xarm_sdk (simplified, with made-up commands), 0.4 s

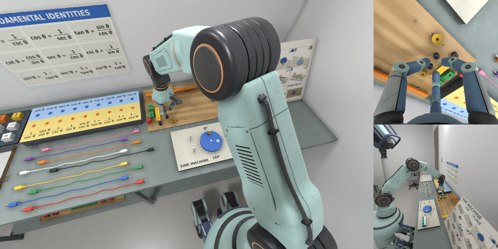R 513 184 66, 0 0 -100, -16 99 0, 27, tips 0 -22 146, 19 11 146, -19 11 146. Base. Camera 45 193 635, 53 -13 -84, -24 -97 0
arm.set_servo_cartesian([512.8, 184.4, 66.2, -179.9, 0.3, -170.6])
arm.set_gripper_position(162)
arm.move_thumb(0.0, -21.5, 146.5)
arm.move_index(18.6, 10.5, 146.3)
arm.move_middle(-18.6, 11.3, 146.2)
base.move(0.0, 0.0, 0.0)

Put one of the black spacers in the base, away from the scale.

arm.set_servo_cartesian([511.9, 184.7, 59.1, -179.9, 0.3, -170.5])
arm.set_gripper_position(161)
arm.move_thumb(0.0, -21.1, 146.4)
arm.move_index(18.7, 10.5, 146.2)
arm.move_middle(-18.7, 11.3, 146.1)
base.move(0.1, 0.0, 0.0)
